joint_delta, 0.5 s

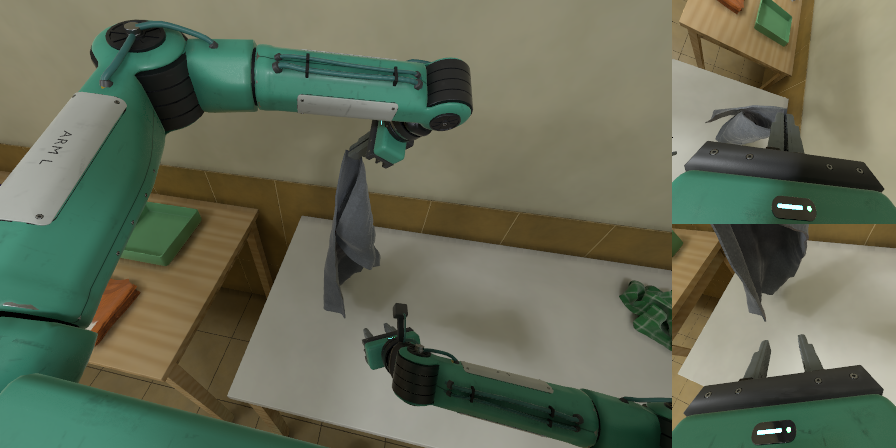R joints 38 33 -89 119 -3 -68 70, 454 -20 1016, 63 31 -71, 44 -90 0, 41. L joints 105 11 -100 89 72 -115 169, 639 78 1385, 35 61 -71, 90 -1 44, 3. Torso joints 912. Base. Head 12 46. Camera 136 16 1704, 68 14 -72, 20 -98 0

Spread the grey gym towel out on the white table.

R455375501387383443580500 L500500500499500500500501 B500500500 E499500
